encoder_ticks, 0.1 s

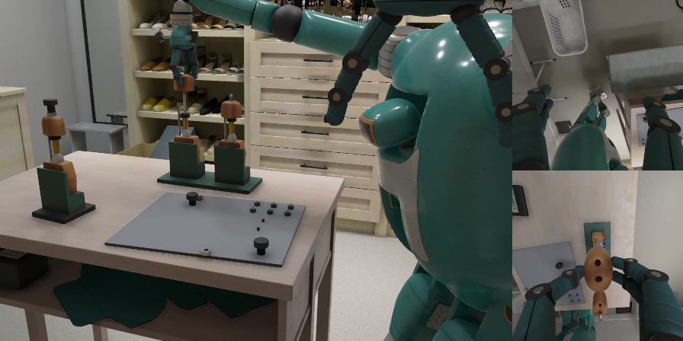R joints 94 71 -61 42 86 -106 109, 545 -524 294, 0 0 -100, -43 -90 0, 33, tips 0 -25 145, 12 25 147, -12 25 147. L joints 107 113 -67 111 -62 112 -7, 301 437 381, -1 0 -100, 82 -58 -1, 126, tips 0 75 145, 12 -74 147, -12 -74 147. Torso joints 473. Base. Camera 485 837 466, -10 -95 -31, -99 10 0
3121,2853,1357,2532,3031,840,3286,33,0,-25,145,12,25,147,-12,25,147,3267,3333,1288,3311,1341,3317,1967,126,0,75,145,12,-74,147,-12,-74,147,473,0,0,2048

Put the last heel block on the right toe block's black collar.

3106,2858,1362,2548,3035,850,3295,18,0,-9,139,12,11,143,-12,12,143,3267,3333,1288,3310,1341,3317,1967,126,0,75,145,12,-74,147,-12,-74,147,473,0,0,2048
